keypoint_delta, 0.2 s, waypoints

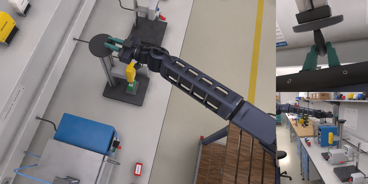R -139 742 512, -90 9 44, -44 0 -90, 21. Camera 1241, -2 93 36, 100 2 0

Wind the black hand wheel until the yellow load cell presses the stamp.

R498499493499499496503499504
